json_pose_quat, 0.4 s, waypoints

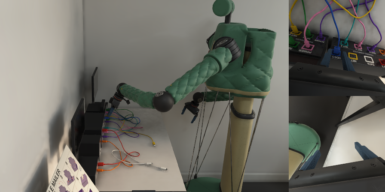R 247 -225 -5, 33 -15 -93, 68 -65 34, 110. L 830 164 131, 43 7 -90, -17 99 0, 33. Base. Camera 413 2043 889, 9 -95 -31, -99 -11 4
{"right": {"position": [0.247, -0.225, -0.005], "rotation": [0.138, 0.900, 0.395, 0.121], "gripper": 0.110}, "left": {"position": [0.830, 0.164, 0.131], "rotation": [0.223, -0.082, 0.971, 0.017], "gripper": 0.033}, "base": [0.000, 0.000, 0.000]}

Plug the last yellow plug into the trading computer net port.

{"right": {"position": [0.246, -0.225, -0.005], "rotation": [0.137, 0.900, 0.397, 0.120]}, "left": {"position": [0.812, 0.193, 0.126], "rotation": [0.225, -0.081, 0.971, 0.018]}}
